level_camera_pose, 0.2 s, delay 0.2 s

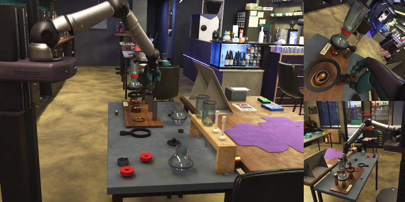R 7 376 1730, 0 100 -1, 11 1 99, 20, tips 15 31 124, 24 66 125, 6 67 125, -10 41 60, -22 40 55. Base. Camera 544, 1 26 97, 100 -3 0
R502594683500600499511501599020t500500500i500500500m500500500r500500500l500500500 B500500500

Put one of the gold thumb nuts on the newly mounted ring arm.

R502597683500600499511501599005t500504499i500499500m500497499l501500499
